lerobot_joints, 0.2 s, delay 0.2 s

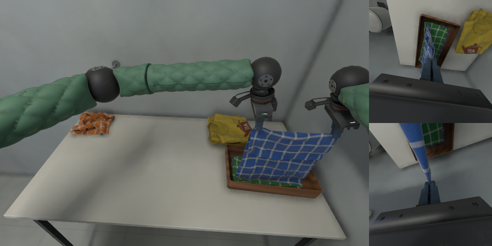R joints 90 55 -84 80 -112 92 -88, 928 -558 319, 18 -29 -94, 93 37 6, 3. L joints 87 -2 -79 72 78 -88 4, 831 -317 320, 13 -17 -98, 93 37 6, 3. Torso joints 708. Base. Camera 264 -315 745, 68 36 -64, 48 -88 2
{"right_j1.pos": 89.8, "right_j2.pos": 55.2, "right_j3.pos": -84.2, "right_j4.pos": 80.1, "right_j5.pos": -111.7, "right_j6.pos": 92.4, "right_j7.pos": -87.7, "right_grip.pos": 2, "left_j1.pos": 86.7, "left_j2.pos": -2.3, "left_j3.pos": -78.6, "left_j4.pos": 71.5, "left_j5.pos": 78.1, "left_j6.pos": -87.9, "left_j7.pos": 4.2, "left_grip.pos": 3, "t1.pos": 707.9, "forward.pos": 0.0, "left.pos": 0.0, "turn_left.pos": 0.0}

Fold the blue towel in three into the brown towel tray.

{"right_j1.pos": 88.8, "right_j2.pos": 50.4, "right_j3.pos": -85.4, "right_j4.pos": 73.8, "right_j5.pos": -112.3, "right_j6.pos": 92.2, "right_j7.pos": -89.2, "right_grip.pos": 5, "left_j1.pos": 85.3, "left_j2.pos": -2.0, "left_j3.pos": -79.1, "left_j4.pos": 67.1, "left_j5.pos": 79.3, "left_j6.pos": -86.1, "left_j7.pos": -0.2, "left_grip.pos": 5, "t1.pos": 708.7, "forward.pos": 0.0, "left.pos": 0.0, "turn_left.pos": 0.0}
